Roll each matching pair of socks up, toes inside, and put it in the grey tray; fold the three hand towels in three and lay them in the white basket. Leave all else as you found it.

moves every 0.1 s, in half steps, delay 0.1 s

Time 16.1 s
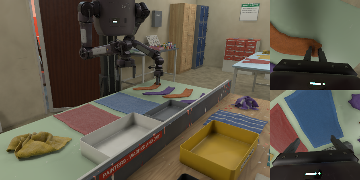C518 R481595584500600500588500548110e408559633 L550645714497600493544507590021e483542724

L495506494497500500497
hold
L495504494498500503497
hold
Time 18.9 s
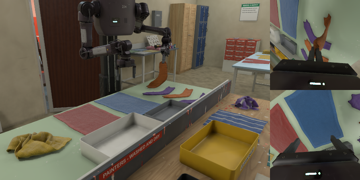C518 R481595584500600500588500548110e407558633 L558588689485585449537552577004e503516752

L523436445483496503500
L525440442483496503500
L525446439483498503500
L523452438486498502500e540506497
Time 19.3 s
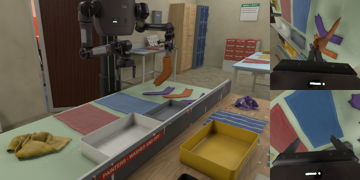C518 R481595583500600500588500548110e407559633 L564575677485578439534562571004e510515753

L521462436486496502500e542494501
L519474437486496502500e539504494
L517482436
L515488435496500499500
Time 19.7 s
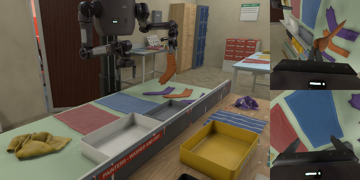C518 R481595583500600500588500548110e407559633 L569566662485571431531570565004e519516752

L512492432
L512492429
L510492428
L507494426
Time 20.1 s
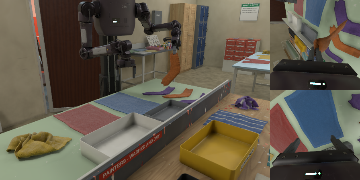C518 R481595583500600500588500548110e407559633 L573565647484570430531571563004e531520747

L506494423
L505494422
L503496428e563492464
L501498434
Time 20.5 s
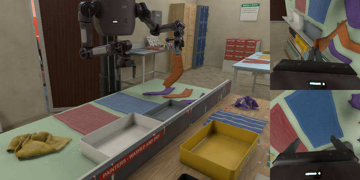C518 R481595583500600500588500548110e407559634 L575564630484570430531571563004e545522740

L500498453
L498496472e519508477
L497496488e508510486
Le503504492
